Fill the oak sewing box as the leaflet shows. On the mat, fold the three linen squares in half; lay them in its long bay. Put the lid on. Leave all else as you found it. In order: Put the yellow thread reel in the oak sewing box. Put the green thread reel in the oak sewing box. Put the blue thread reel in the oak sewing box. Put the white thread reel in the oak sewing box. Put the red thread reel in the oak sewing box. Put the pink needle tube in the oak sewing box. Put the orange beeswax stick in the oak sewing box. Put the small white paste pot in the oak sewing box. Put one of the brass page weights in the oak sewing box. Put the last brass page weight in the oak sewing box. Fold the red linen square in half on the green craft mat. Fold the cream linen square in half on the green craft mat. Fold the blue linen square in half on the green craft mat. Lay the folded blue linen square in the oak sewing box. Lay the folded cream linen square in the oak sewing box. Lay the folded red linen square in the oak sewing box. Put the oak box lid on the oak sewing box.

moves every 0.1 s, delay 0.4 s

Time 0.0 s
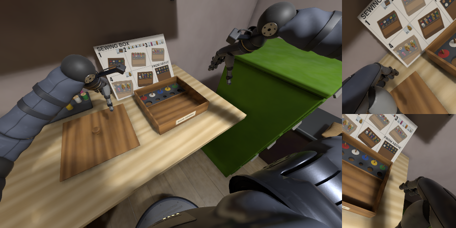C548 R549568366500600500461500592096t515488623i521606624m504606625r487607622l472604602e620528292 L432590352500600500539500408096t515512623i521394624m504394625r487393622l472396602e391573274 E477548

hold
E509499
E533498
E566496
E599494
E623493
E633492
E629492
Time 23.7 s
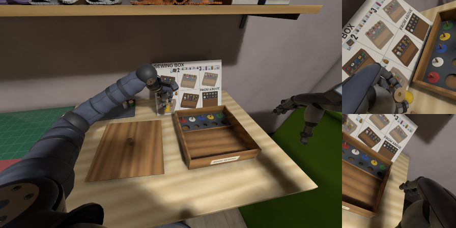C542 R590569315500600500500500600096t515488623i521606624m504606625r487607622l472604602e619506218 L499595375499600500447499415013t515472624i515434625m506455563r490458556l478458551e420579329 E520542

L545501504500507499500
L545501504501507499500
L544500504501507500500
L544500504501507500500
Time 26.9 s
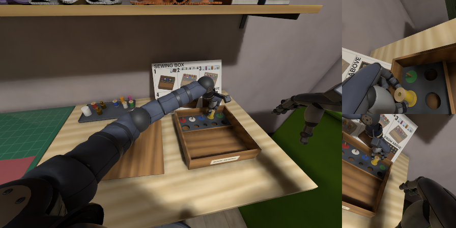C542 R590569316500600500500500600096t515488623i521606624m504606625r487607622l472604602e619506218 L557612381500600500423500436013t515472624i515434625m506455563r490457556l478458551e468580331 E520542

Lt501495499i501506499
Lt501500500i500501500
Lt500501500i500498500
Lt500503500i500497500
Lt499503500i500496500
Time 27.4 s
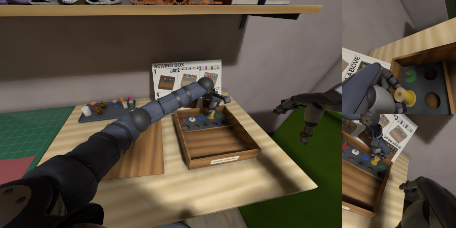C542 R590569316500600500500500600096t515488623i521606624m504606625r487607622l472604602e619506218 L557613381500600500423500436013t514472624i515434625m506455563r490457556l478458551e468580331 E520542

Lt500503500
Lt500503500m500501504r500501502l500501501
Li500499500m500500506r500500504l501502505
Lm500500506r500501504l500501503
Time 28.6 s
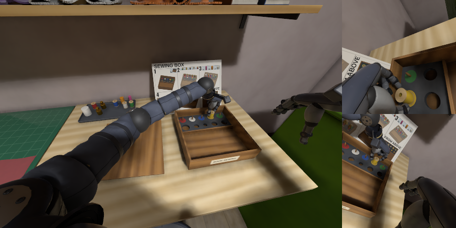C542 R590569316500600500500500600096t515488623i521606624m504606625r487607622l472604602e619506218 L557613381500600500423500436021t515478624i515428626m506457573r490459565l478462558e468580331 E520542

L500484500
L500479500
L494476500
L484474499500499500500
L470478498500497500500i500499500
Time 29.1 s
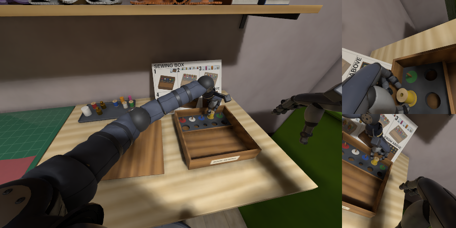C542 R590569316500600500500500600096t515488623i521606624m504606625r487607622l472604602e619506218 L557610381500600500423500436021t515478624i515428626m506457574r490460566l478461559e468579331 E520542

L457488496500496500500
L449497496499496500500
L447499496499496500500e450507500
L447499496499496500500t501501500
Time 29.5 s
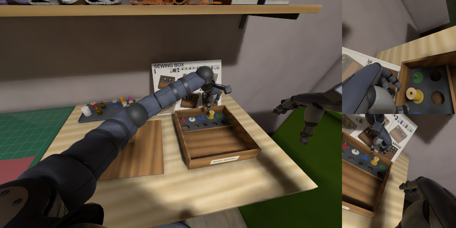C542 R590569316500600500500500600096t515488623i521606624m504606625r487607622l472604602e619506218 L553600380500600501424500435021t515478624i515428626m506457574r490460566l478461559e465576333 E520542

L447499495499496500500
L447500496500495501500t500502500i500499500
L446500496500495501500t500501500
L446499496499496500500
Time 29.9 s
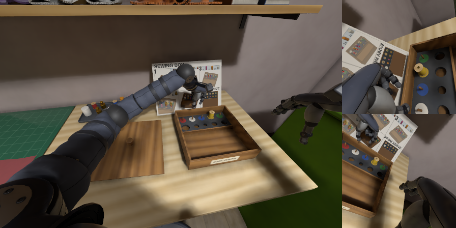C542 R590569315500600500500500600096t515488623i521606624m504606625r487607622l472604602e619506218 L532598379500600501428501430021t515478624i515427626m506457574r490460566l478461559e447579334 E520542

L447498496499496500500
L447499495499496500500t500501500i500499500
L447499495499495500500
L447499496499495500500e457490477
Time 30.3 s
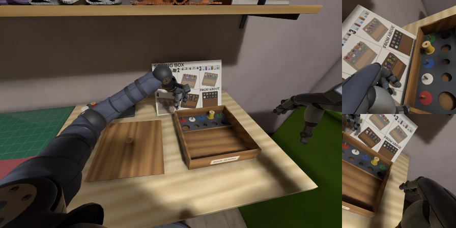C542 R590569316500600500500500600096t515488623i521606624m504606625r487607622l472604602e619506218 L509598377500600501433501425023t515480624i515426626m506457574r490460566l478461559e427581331 E520542

L448499497500496501500t500501500e458487475
L450499504500495501500
L453501516499494500500
L457502528499493500500
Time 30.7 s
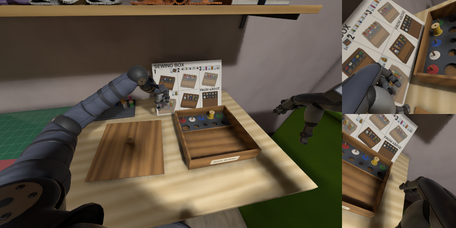C542 R590569316500600500500500600096t515488623i521606624m504606625r487607622l472604602e619506218 L486597375501600500439501421024t515480624i515426626m506457574r490460566l478461559e407580323 E520542

L461504535500492500500
L464504539500492500500
L465504539500493501500
L466503539501493501500
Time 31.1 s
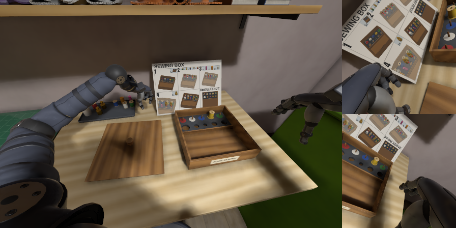C542 R590569316500600500500500600096t515488623i521606624m504606625r487607622l472604602e619506218 L463597381500600500446500416025t515481624i515425626m506457574r490460566l478461559e391575312 E520542

L466503539501492500500
L467506536501492500500
L472512531500493500500
L480518523501495501500
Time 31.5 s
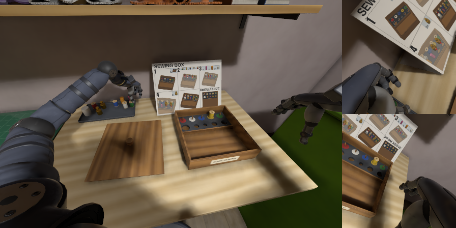C542 R590569316500600500500500600096t515488623i521606624m504606625r487607622l472604602e619506218 L449599396500600499455500411025t515481624i515425626m506457574r490460566l478461559e392574313 E520542

L490525513501498501500
L496527505
L500524501
L500519499
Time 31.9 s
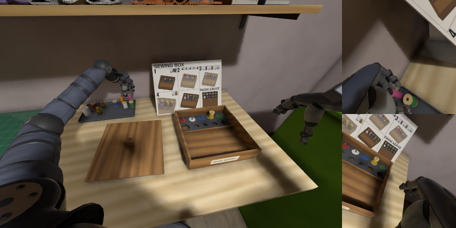C542 R590569315500600500500500600096t515488623i521606624m504606625r487607622l472604602e619506218 L436602411501600499464500407025t515481624i515425626m506457574r490460566l478461559e397575317 E520542

L501514499
L501511500
L501510500e499500499
L500508500
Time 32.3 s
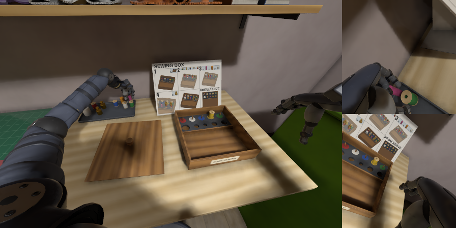C542 R590569316500600500500500600096t515488623i521606624m504606625r487607622l472604602e619506218 L434613413500600500465500406025t515481624i515425626m506457574r490460566l478461559e398578317 E520542

hold
hold
hold
hold
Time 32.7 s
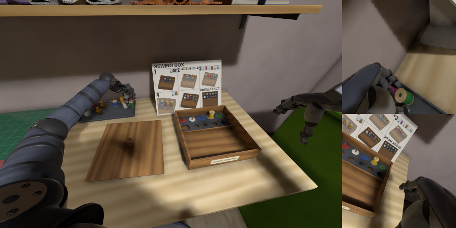C542 R590569316500600500500500600096t515488623i521606624m504606625r487607622l472604602e619506218 L434618413500600500465500406025t515481624i515425626m506457574r490460566l478461559e398580316 E520542

Lt500496500i500505500
Lt500495500i500506500
Li500506500
Lt500496500i500506500
Lt500496500i500506500
Li500506500
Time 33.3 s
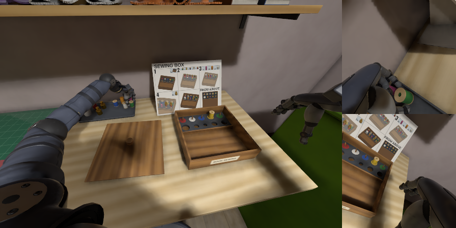C542 R590569316500600500500500600096t515488623i521606624m504606625r487607622l472604602e619506218 L434618413500600500465500406022t515479624i515428626m506457574r490460566l478461559e398580316 E520542

Lt500499500i500504499
Lt500494499i500507498m500500499r500500499l501500499
Lt501489497i502511496m500500497r500500497l501500497
Lt501488497
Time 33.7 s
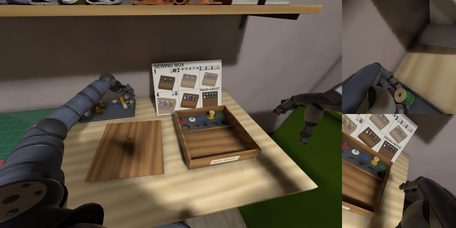C542 R590569316500600500500500600096t515488623i521606624m504606625r487607622l472604602e619506218 L434618413500600500465500406015t515475625i515434626m506457574r490460566l478461559e398580316 E520542

Lt501487497i502512497m500500497r500500497
Lm500500497r500500497l501500498
Lm500500497l501499498
Lm500500497r500500497l500499498
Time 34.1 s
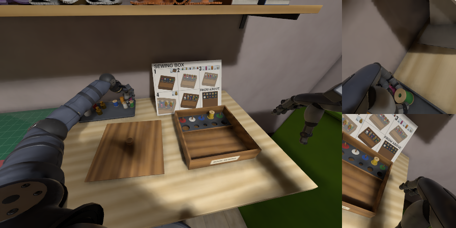C542 R590569316500600500500500600096t515488623i521606624m504606625r487607622l472604602e619506218 L434618413500600500465500406014t515475624i516436625m506457572r490460564l479461558e398580316 E520542

Lm500500497r500500497l500500498
L500499500
L500495500t502487497m500500497r500499497l500499498
L500490500
L500484499
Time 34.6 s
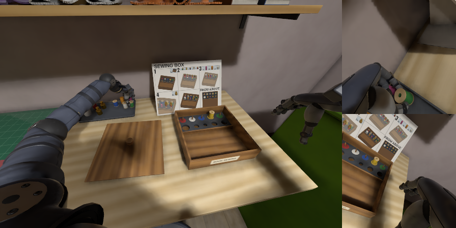C542 R590569316500600500500500600096t515488623i521606624m504606625r487607622l472604602e619506218 L434618413500600500465500406013t515475624i516436626m507457568r490460560l479460554e398580316 E520542

L500478500m500499498r500499499l500499499
L500471500
L501466499
L507464492m500499500r499499499
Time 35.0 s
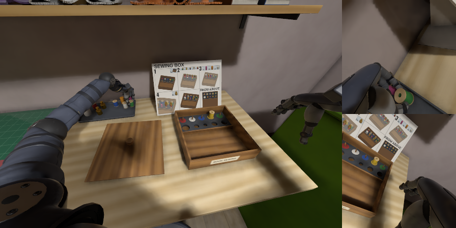C542 R590569315500600500500500600096t515488623i521606624m504606625r487607622l472604602e619506218 L434616413500600500465500406013t515475624i516436626m507457565r490459557l479459552e398579316 E520542

L514466483500502500500
L523478473500503500500
L529491465499504500500
L532499462499504500500
